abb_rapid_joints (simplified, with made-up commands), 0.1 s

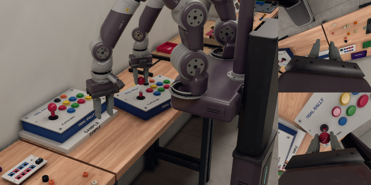R joints -18 16 48 88 -1 28 -117, 401 -81 146, 0 -1 -100, -71 -70 1, 35. L joints 44 3 26 118 0 32 -75, 269 393 249, 0 0 -100, 50 86 0, 32. Torso joints 840. Base. Camera -410 1328 893, 45 -77 -44, -87 -50 -1
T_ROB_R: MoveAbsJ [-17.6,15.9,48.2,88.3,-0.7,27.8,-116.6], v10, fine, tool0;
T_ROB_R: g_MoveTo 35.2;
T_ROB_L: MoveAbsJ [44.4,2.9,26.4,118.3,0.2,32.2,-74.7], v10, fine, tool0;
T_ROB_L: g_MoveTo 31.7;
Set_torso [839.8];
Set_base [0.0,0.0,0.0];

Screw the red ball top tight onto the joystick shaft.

T_ROB_R: MoveAbsJ [-17.7,16.0,48.3,88.0,-0.1,27.8,-117.1], v20, fine, tool0;
T_ROB_R: g_MoveTo 0.1;
T_ROB_L: MoveAbsJ [44.5,3.0,26.3,118.3,0.3,32.2,-74.8], v10, fine, tool0;
Set_base [0.1,-0.2,0.0];
